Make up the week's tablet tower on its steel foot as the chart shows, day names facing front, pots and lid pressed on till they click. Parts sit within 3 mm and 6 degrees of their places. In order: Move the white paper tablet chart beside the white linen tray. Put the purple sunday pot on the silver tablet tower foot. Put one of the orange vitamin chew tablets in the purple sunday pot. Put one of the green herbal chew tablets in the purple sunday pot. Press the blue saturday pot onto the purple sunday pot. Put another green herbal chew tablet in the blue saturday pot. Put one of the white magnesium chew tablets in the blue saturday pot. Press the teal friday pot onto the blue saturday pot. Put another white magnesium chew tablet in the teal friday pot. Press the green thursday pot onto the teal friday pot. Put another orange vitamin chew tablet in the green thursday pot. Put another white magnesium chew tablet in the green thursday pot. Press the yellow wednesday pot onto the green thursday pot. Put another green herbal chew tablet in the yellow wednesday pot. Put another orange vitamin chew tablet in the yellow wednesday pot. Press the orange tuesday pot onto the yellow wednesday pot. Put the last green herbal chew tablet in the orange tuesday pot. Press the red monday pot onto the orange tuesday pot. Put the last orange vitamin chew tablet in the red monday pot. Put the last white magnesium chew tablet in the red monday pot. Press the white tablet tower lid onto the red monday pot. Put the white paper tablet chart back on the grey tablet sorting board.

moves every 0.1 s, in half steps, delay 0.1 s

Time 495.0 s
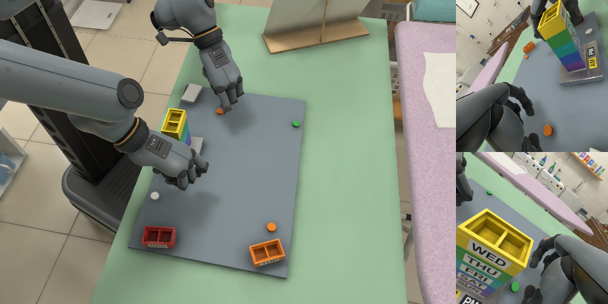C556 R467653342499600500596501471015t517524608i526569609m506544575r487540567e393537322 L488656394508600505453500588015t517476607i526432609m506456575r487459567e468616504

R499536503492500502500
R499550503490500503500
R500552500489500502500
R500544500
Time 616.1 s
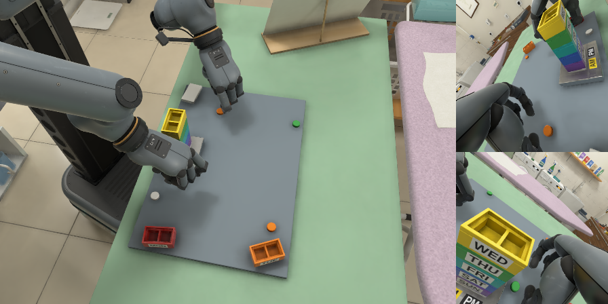C556 R467653343500600500596500471015t517524608i526568609m506544575r487540567e392538321 L488656394508600505453500588015t517476607i526432609m506456575r487459567e468616504

R501536502490500503500
R503548501490500503500
R503552501490500503500
R500544500492500502500
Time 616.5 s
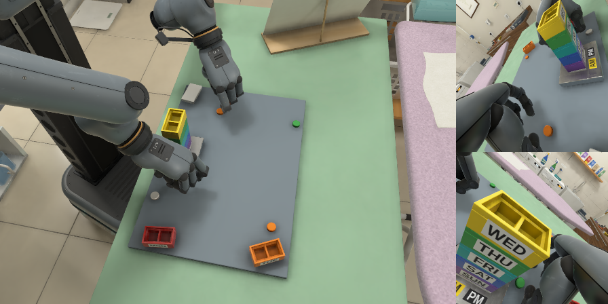C556 R467659343498600495596501471015t517524608i526568609m506544575r487540567e396542321 L488656394508600505453500588015t517476607i526432609m506456575r487459567e468616504

R498530501496500500500
R498518501497500499500
R498514501
hold
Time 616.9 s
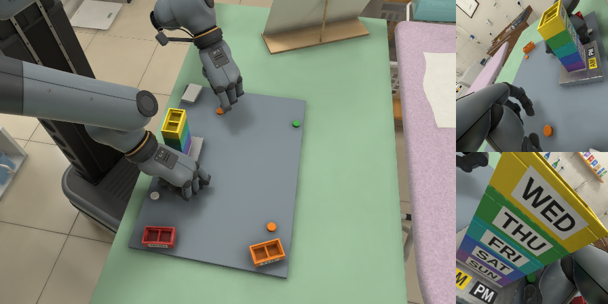C556 R467666343497600491596500471015t517524608i526568609m506544575r487540567e400548322 L488656394508600505453500588015t517476607i526432609m506456575r487459567e468616504

hold
hold
R497494499506500499500
R497476499511500498500
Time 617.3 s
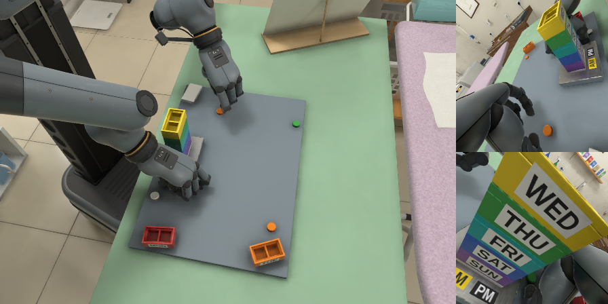C556 R467666343497600491596500471014t517525607i526568608m506544575r487540567e399549322 L488656394508600505453500588015t517476607i526432609m506456575r487459567e468616504

R501452497512500497500e478456499
R499438498510500497500
R500444500506500499500
R499462503
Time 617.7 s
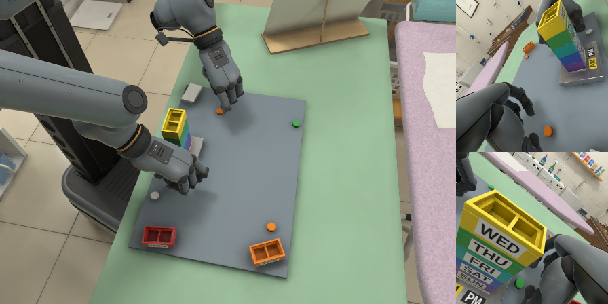C556 R467656343500600499596500471015t517524608i526568609m506544575r487540567e394541321 L488656394508600505453500588015t517476607i526432609m506456575r487459567e468616504

R500482500
hold
R500500500
hold
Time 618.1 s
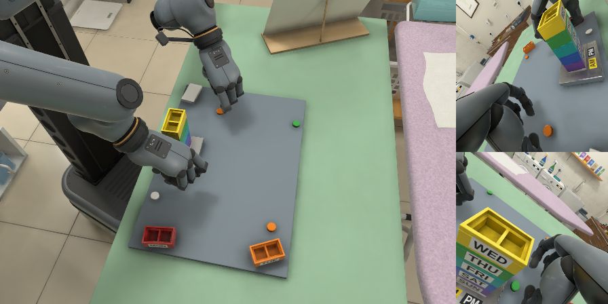C556 R467653343499600500596501471015t517524608i526568609m506544575r487540567e393537322 L488656394508600505453500588015t517476607i526432609m506456575r487459567e468616504

R501502502
R501516502496500500500
R501534502491500501500
R500548500489500502500
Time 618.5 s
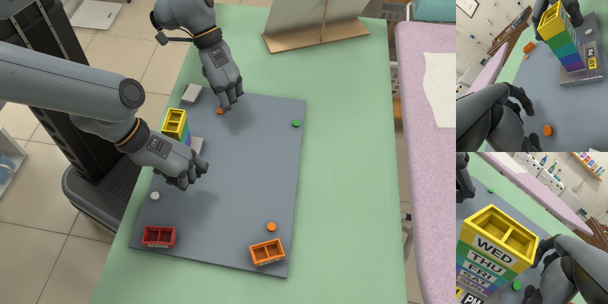C556 R467655343499600498596500471015t517524608i526568609m506544575r487540567e394538322 L488656394508600505453500588015t517476607i526432609m506456575r487459567e468616504

R500552500491500501500
R500542500494500501500
R501530502496500500500
R500520500496500500500
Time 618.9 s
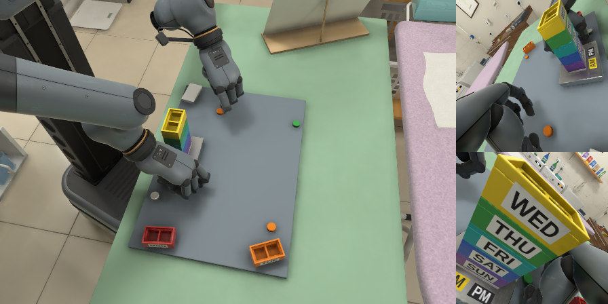C556 R467665343498600492596500471015t517524608i526568609m506544575r487540567e398546322 L488656394508600505453500588015t517476607i526432609m506456575r487459567e468616504

R498514501
hold
hold
hold
R499492498506500499500
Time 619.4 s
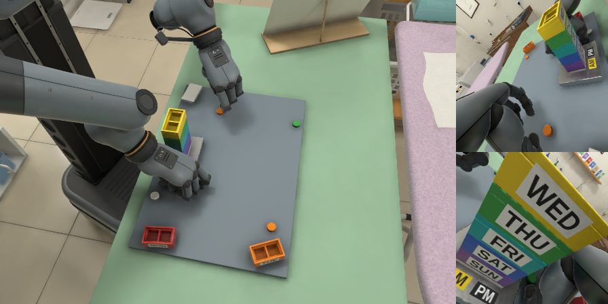C556 R467666343498600491596499471014t517525607i526568608m506544575r487540567e400549322 L488656394508600505453500588015t517476607i526432609m506456575r487459567e468616504

R499476498512500497500
R499452498512500497500
R497438499511500498500
R500444500
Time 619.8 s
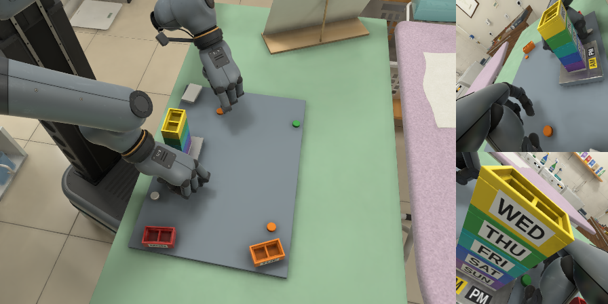C556 R467661343499600497596500471015t517524608i526568609m506544575r487540567e396545321 L489656394508600505453500588015t517476607i526432609m506456575r487459567e468616504

R500462500e492466507
R500482500
hold
hold
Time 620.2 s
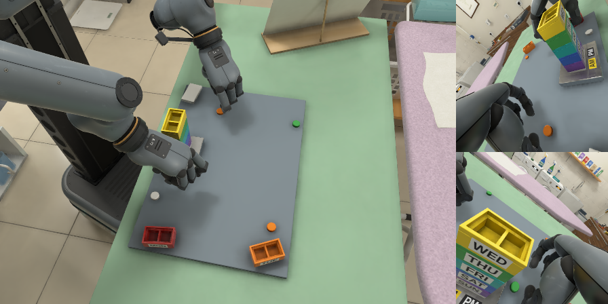C556 R467653343500600500596500471015t517524608i526568609m506544575r487540567e393537322 L488656394508600505453500588015t517476607i526432609m506456575r487459567e468616504

hold
R500516500498500501500
R501534502492500502500
R501550502490500503500
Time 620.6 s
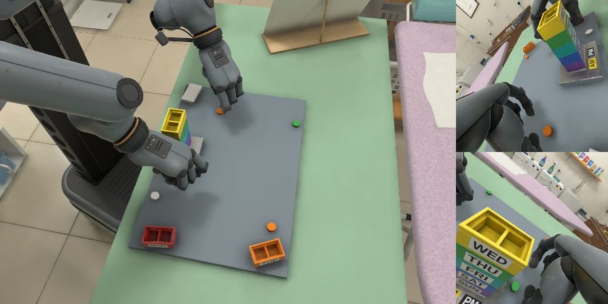C556 R467654343499600499596500471015t517524608i526568609m506544575r487540567e393538322 L488656394508600505453500588015t517476607i526432609m506456575r487459567e468616504

R501554502490500503500
R498544501492500502500
R498530501496500500500
R500518500497500499500
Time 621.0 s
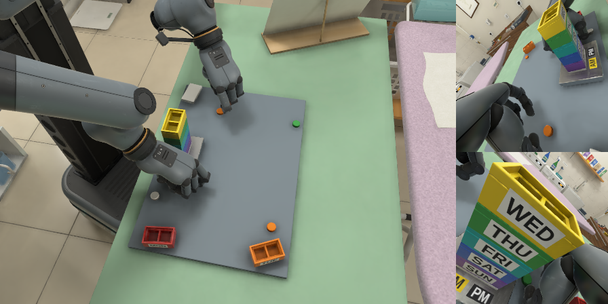C556 R467664343497600493596501471015t517524608i526568609m506544575r487540567e399546322 L489656394508600505453500588015t517476607i526432609m506456575r487459567e468616504

R500512500
R498510501
hold
hold
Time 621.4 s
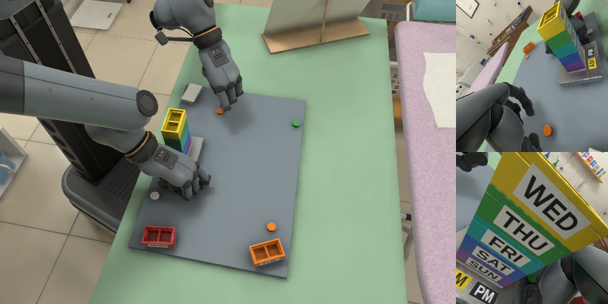C556 R467666343498600491596500471014t517525607i526568608m506544575r487540567e400548322 L488656395508600505453500588015t517476607i526432609m506456575r487459567e468616504

R497494499506500499500
R496476498511500498500
R498452497511500496500
R500438500510500497500
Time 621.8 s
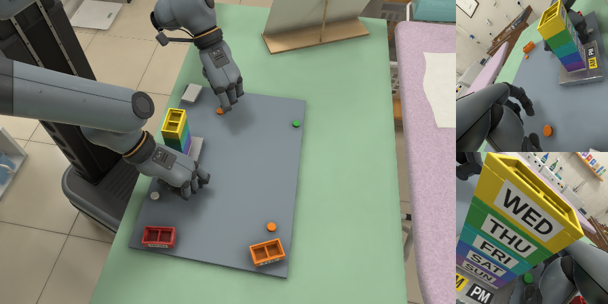C556 R467663343498600496596500471015t517524608i526568609m506544575r487540567e397547321 L489656394508600505453500588015t517476607i526432609m506456575r487459567e468616504

R500444500506500499500e485452506
R500462500
R501482502
hold
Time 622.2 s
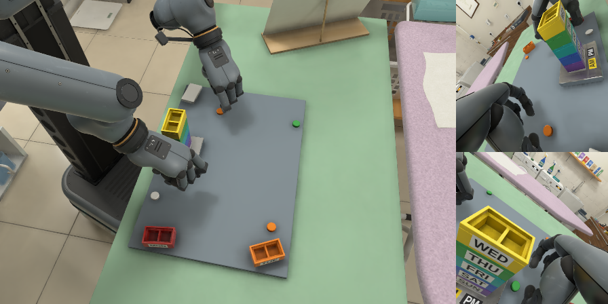C556 R467653343500600500596500471015t517524608i526568609m506544575r487540567e393538322 L488656394508600505453500588015t517476607i526432609m506456575r487459567e468616504

hold
hold
R500516500496500500500
R500534500492500502500
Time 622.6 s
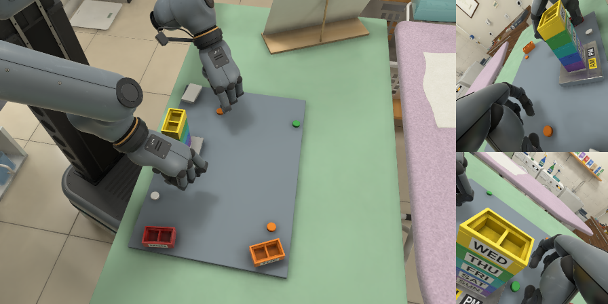C556 R467653343500600500596500471015t517524608i526568609m506544575r487540567e393537322 L488656394508600505453500588015t517476607i526432609m506456575r487459567e468616504

R500550500490500503500
R500554500490500503500
R500544500492500502500
R500528500494500501500
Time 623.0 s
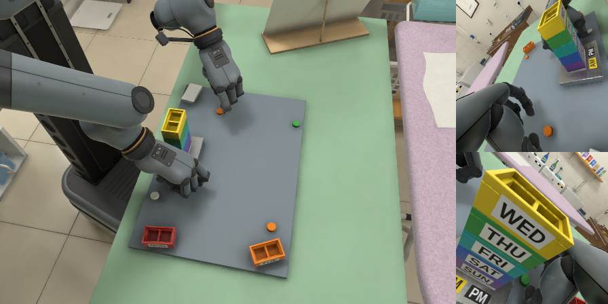C556 R467664342497600493596501471015t517524608i526568609m506544575r487540567e398544322 L489656394508600505453500588015t517476607i526432609m506456575r487459567e468616504

R500518500
R498514501
R498510501
hold
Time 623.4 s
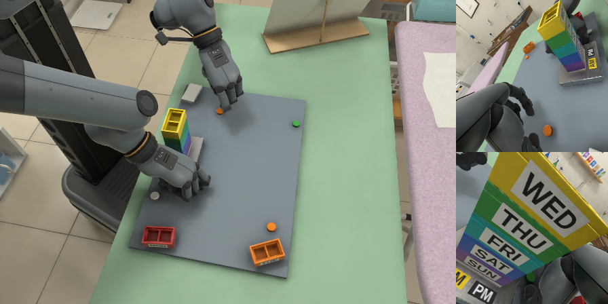C556 R467666342497600491596500471014t517525607i526568608m506544575r487540567e400548322 L488656394508600505453500588015t517476607i526432609m506456575r487459567e468616504

hold
R498494501506500499500
R497476499511500498500
R499452498511500496500
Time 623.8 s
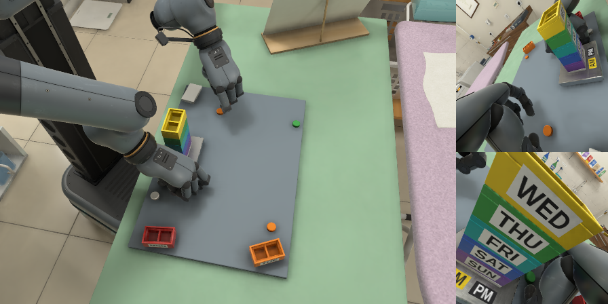C556 R467665343498600494596500471015t517525608i526568609m506544575r487540567e399548322 L488656394508600505453500588015t517476607i526432609m506456575r487459567e468616504

R499438498510500497500
R497446499506500499500
R500462500
R503482501
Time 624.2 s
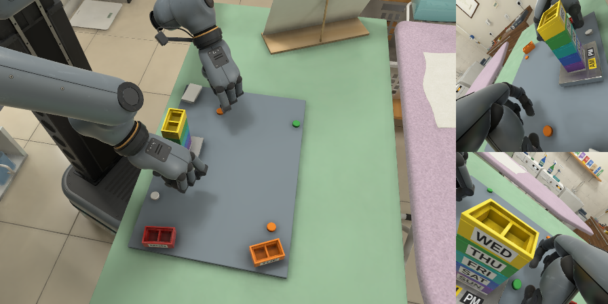C556 R467654342500600500596500471015t517524608i526568609m506544575r487540567e393539321 L488656394508600505453500588015t517476607i526432609m506456575r487459567e468616504

hold
hold
hold
R498516501496498500500
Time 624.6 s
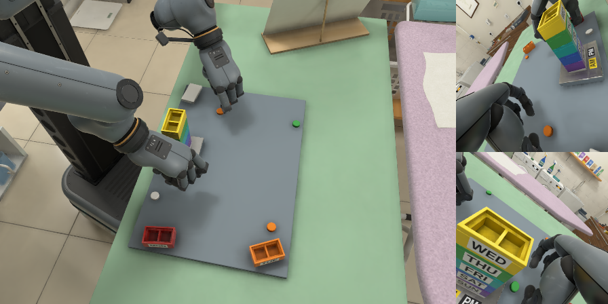C556 R467653342500600500596500471015t517524608i526568609m506544575r487540567e392538321 L488656394508600505453500588015t517476607i526432609m506456575r487459567e468616504

R499534503492500502500e525522504
R499548503490500503500
R501552502490500503500
R501542502492500502500
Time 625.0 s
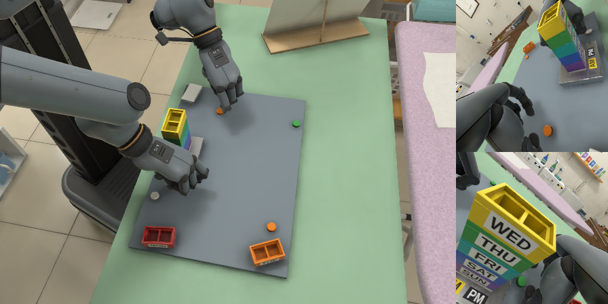C556 R467661343498600494596500471015t517524608i526568609m506544575r487540567e397542322 L488656394508600505453500588015t517476607i526432609m506456575r487459567e468616504

R498528501
R497518499497500499500
R498514501
hold
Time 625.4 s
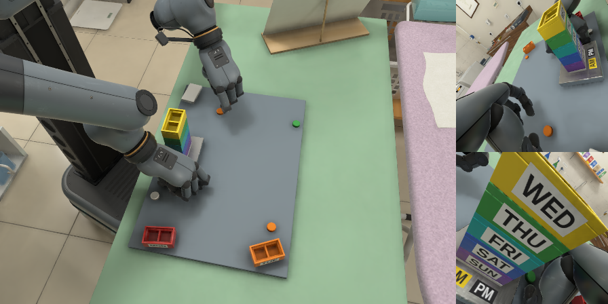C556 R467666343497600491596500471015t517525608i526568609m506544575r487540567e400547322 L488656394508600505453500588015t517476607i526432609m506456575r487459567e468616504

R498508501
hold
hold
R498494501506500499500
R499476498511500498500
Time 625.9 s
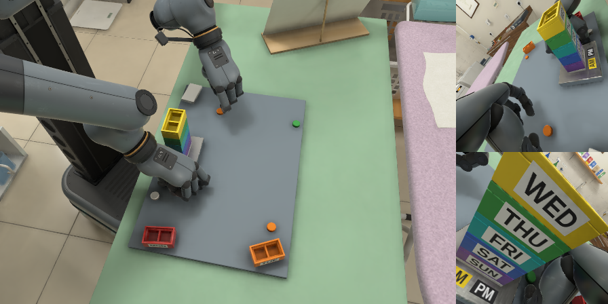C556 R467666343498600491596500471014t517525607i526568609m506544575r487540567e400548322 L488656394508600505453500588015t517476607i526432609m506456575r487459567e468616504

R501450497512500497500
R499436498512500497500
R497446499
R500464500
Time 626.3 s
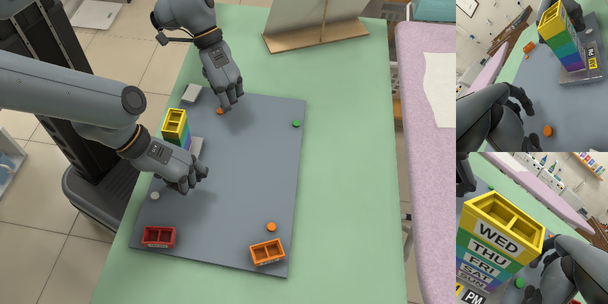C556 R467656342500600500596500471015t517524608i526568609m506544575r487540567e394541321 L488656394508600505453500588015t517476607i526432609m506456575r487459567e468616504

R502482499
hold
hold
hold
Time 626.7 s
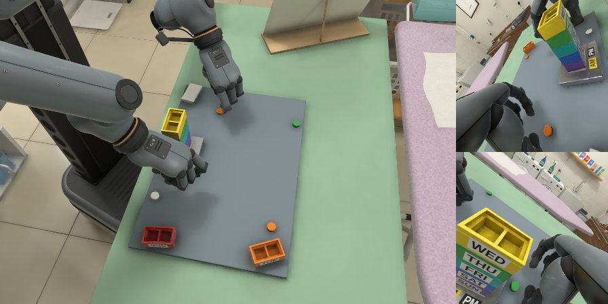C556 R467653342499600500596501471015t517524608i526568609m506544575r487540567e393537322 L489656394508600505453500588015t517476607i526432609m506456575r487459567e468616504

R499516503496500500500
R500536504491500501500
R500550504489500502500e533536504
R501554502490500503500e534538506
